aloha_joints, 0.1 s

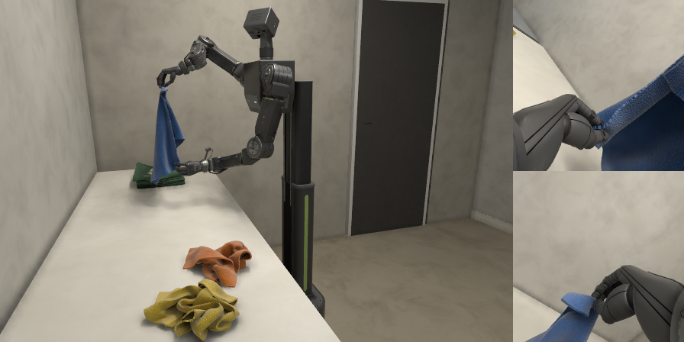R joints 132 32 -117 125 55 -81 107, 523 -101 1361, 41 -8 -91, 89 -17 42, 0, tips 11 40 100, 17 52 106, 5 53 106, -11 45 103, -23 47 92. L joints 11 -1 -62 67 92 62 17, 490 -74 992, 82 -57 -3, -57 -82 0, 0, tips 14 -34 105, 19 -44 106, 3 -43 106, -11 -38 102, -24 -40 92. Torso joints 934. Base. Camera 617 1641 1372, -29 -93 -24, -95 30 -2
[0.199, -0.026, -1.083, 1.163, 1.611, 1.085, 0.294, 0.00, 0.014, -0.034, 0.105, 0.019, -0.044, 0.106, 0.003, -0.043, 0.106, -0.011, -0.038, 0.102, -0.024, -0.040, 0.092, 2.300, 0.561, -2.033, 2.181, 0.968, -1.417, 1.875, 0.00, 0.011, 0.040, 0.100, 0.017, 0.052, 0.106, 0.005, 0.053, 0.106, -0.011, 0.045, 0.103, -0.023, 0.047, 0.092, 0.934, 0.000, 0.000, 0.000]

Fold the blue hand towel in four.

[0.199, -0.026, -1.083, 1.164, 1.611, 1.085, 0.294, 0.00, 0.020, -0.074, 0.078, 0.015, -0.019, 0.092, 0.004, -0.029, 0.098, -0.011, -0.039, 0.102, -0.023, -0.040, 0.092, 2.301, 0.561, -2.033, 2.182, 0.969, -1.418, 1.875, 0.00, 0.018, 0.067, 0.082, 0.016, 0.028, 0.095, 0.004, 0.040, 0.099, -0.011, 0.045, 0.103, -0.023, 0.047, 0.092, 0.934, 0.000, 0.000, 0.000]
